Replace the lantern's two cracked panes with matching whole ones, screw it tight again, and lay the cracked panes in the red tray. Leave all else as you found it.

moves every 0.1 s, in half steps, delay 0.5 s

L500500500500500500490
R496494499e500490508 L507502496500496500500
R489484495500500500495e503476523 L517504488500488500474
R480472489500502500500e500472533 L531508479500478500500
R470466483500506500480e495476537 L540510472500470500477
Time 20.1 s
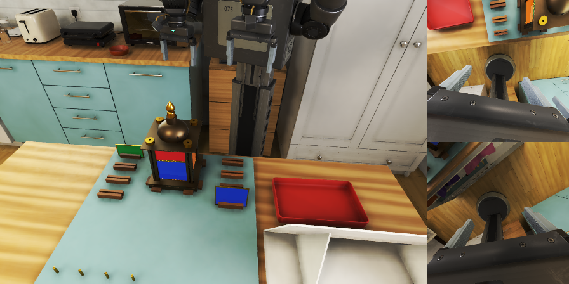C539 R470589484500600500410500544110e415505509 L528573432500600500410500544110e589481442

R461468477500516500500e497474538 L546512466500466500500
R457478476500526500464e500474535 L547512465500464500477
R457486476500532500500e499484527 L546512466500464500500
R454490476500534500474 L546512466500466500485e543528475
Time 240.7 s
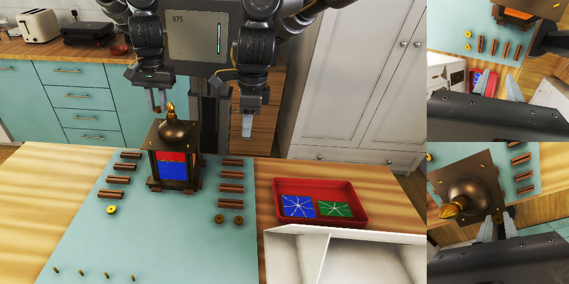C539 R461599413500600500402500517024e411497434 L523597386500600500510500600036e579508404

R500510500
hold
hold
hold
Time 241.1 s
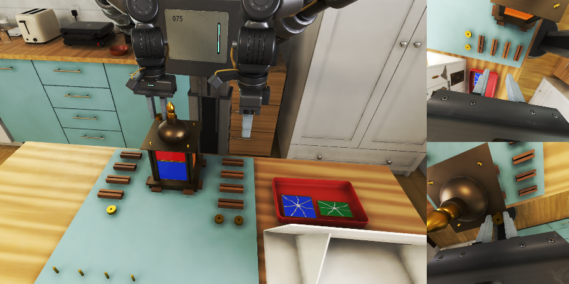C539 R462605413500600500402500517024e413499431 L523597386500600500510500600036e579508404

R501500501500544500500 L500508486
R501500501500590500500 L498518468
R501500501501610499500 L494530445
R501500501501612499500e491510495 L492542427e468528475
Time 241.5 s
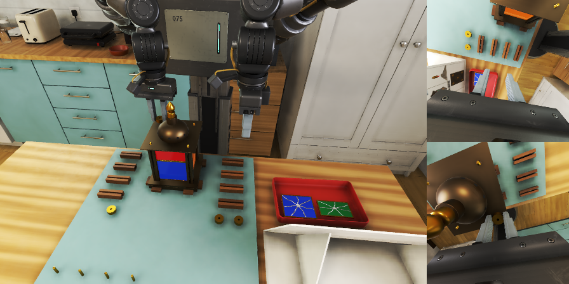C539 R461607413500600500402500517024e413500431 L523597386500600500510500600036e579508404

R501500501500612500500 L492552415e458536472
R503500500500612500500 L492558413e455544469
R503500500500612500500 L493570420e455552469
R501500499499612499500 L494580428
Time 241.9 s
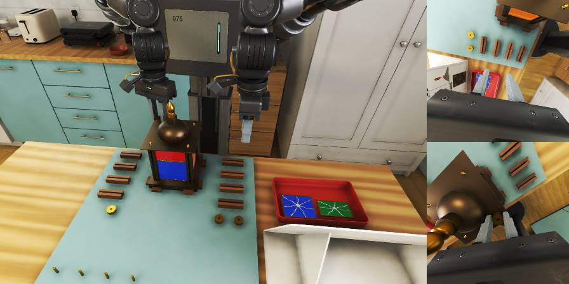C539 R461607413500600500422500563024e412502430 L522600380500600500510500600036e577511401

R501500499499614499500 L494588442
R501500499500612500500 L496592458
R501500499500612500500e494510495 L498592473e485578478
R501500499499612499500 L500588486
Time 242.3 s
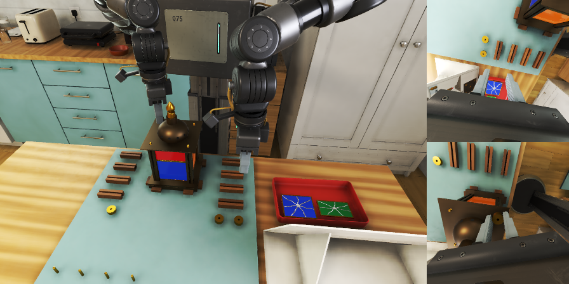C539 R461607413499600500492500600024e411504429 L520612362500600501510499600036e568520395

R501500499499612499500 L500568494
R500500497500614500500e494510495 L499544499
R500500497500614500500 L497522500
R500500497499612501500 L500514500
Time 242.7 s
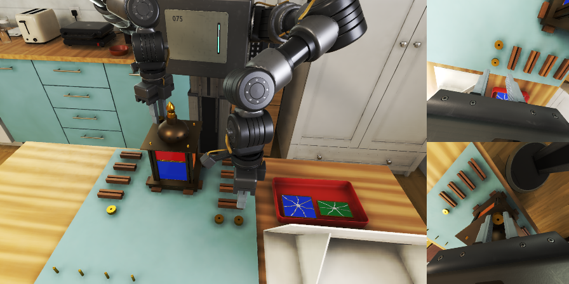C539 R461607413500600501567500575024e409507427 L519631353500600501510499600036e561535390

R500500497499612501500
R500500497500612500500e497508497
R499500499500614500500
R499500499499612501500
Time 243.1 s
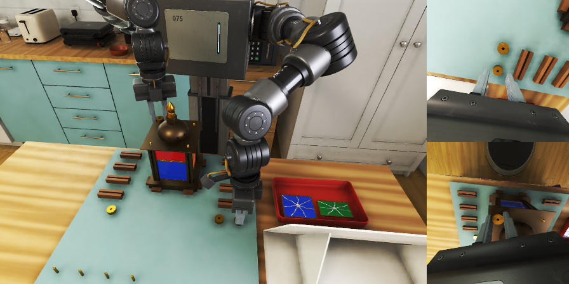C539 R461607413500600501600500503024e407509426 L519641352500600500510500600036e560543388

R499500499499612501500
R499500499500612500500e500508497
R499500499500610500500 L499500501
R499500499500612500500
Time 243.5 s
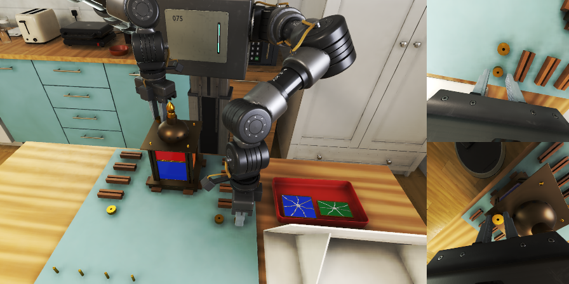C539 R462607413500600500571500429024e406512425 L519642352500600500510500600036e560543388

R497500500500612500500
R497500500500614500500e500508497
R499500501500612500500
R499500501500604500515
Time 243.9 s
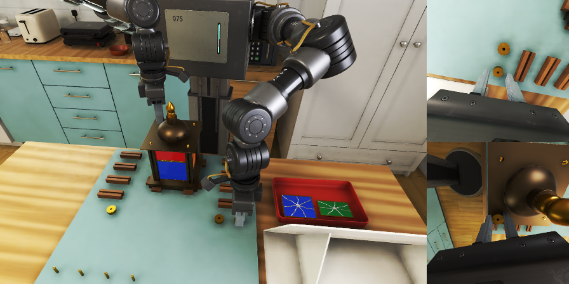C539 R462607413500600500499500400024e405514424 L519642352500600500510500600036e560543388

R499500501500568500508
hold
hold
hold
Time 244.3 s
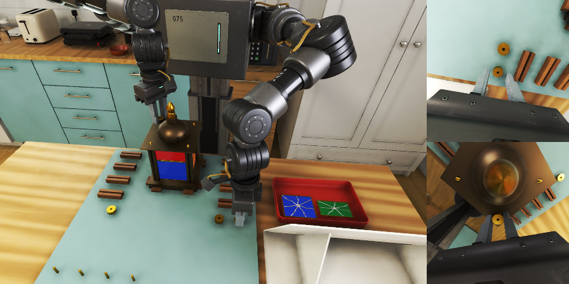C539 R462607413500600500426500432024e404516423 L519643352500600500510500600036e560543388

hold
R500500500500492500500
R500500500500454500500
R500500500500414500500e504488504
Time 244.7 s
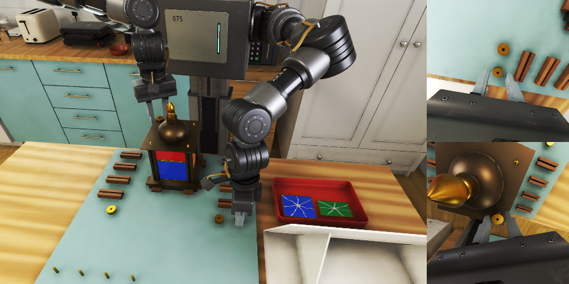C539 R461607413500600500410500457032e404517423 L519642352500600500510500600036e560543388

R500500500500392500500
R500500500500386500500
R501500501500386500500e506488505
R500500500500386500500
R499498501500384500500
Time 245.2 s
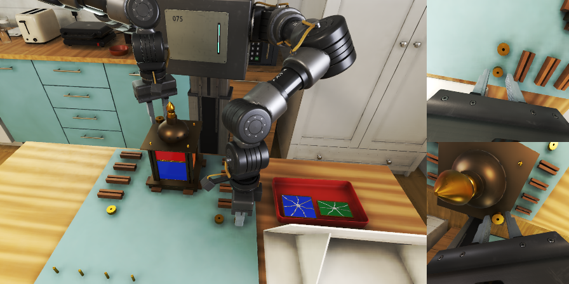C539 R461607413500600500421500439032e404516423 L519642352500600500510500600036e560543388

R500498500500386500500
R500500500499386501500e509484505
R500500500499386501500
R500500500500386500500
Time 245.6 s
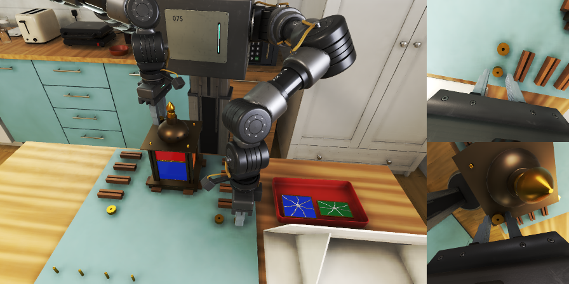C539 R461607413500600500490500401032e405514424 L519643352500600500510500600036e560544388

R500500500500386500500e503488506
R500500500500388500500
R500498500500386500500
R499500501500386500500e504488507
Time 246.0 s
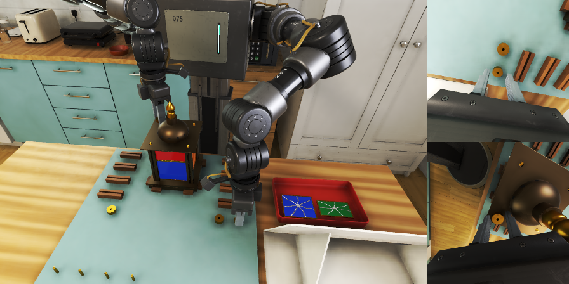C539 R461607413500600500574500433032e407511425 L519642352500600500510500600036e560543388

R500500500500386500500
R500500500500386500500
R500498500500388500500e506486505
R499500501500388500500
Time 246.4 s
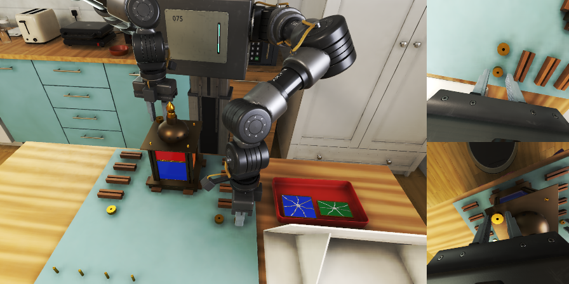C539 R461607413500600500600500498032e408509426 L519642352500600500510500600036e560543388

R500500503500388500500
R499500501500386500500e507488507
R500498500500386500500
R500500500500386500500
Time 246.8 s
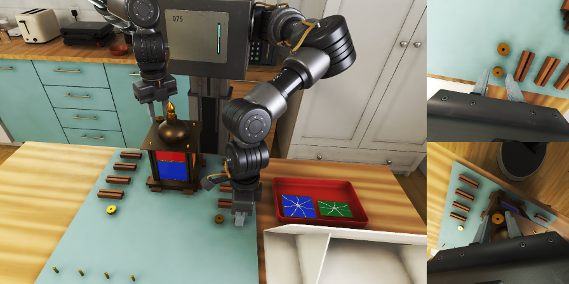C539 R461607413500600500569500572032e409507427 L519642352500600500510500600036e560543388

R500500500500386500500e509490508
R500500500500386500500
R500498500500386500500
R500500500500386500500e510488507
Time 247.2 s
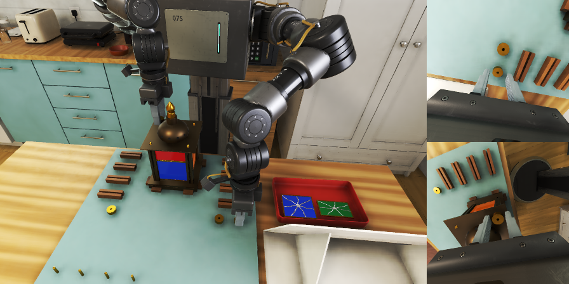C539 R461607413500600500495500600032e410504428 L519643352500600500510500600036e560543388

R500500500500394500500
R500500500501432501500
R501500501500472500500
R500500500500496500500
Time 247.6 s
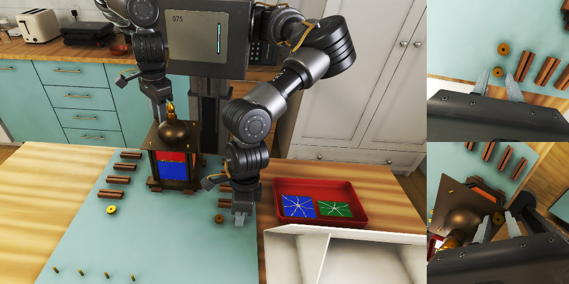C539 R461607413500600500417500556032e411502430 L519642352500600500510500600036e560544388

R500498500500500500483
hold
hold
hold
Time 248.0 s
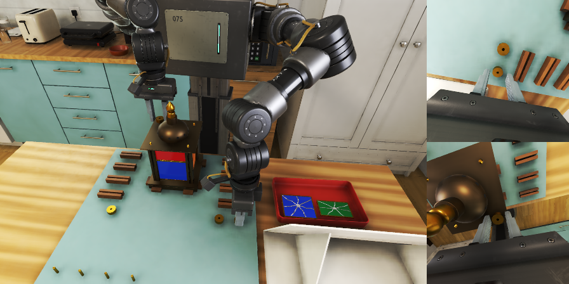C539 R461607413500600500400500508032e413501431 L519642352500600500510500600036e560544388

hold
hold
hold
R500500500500500500490
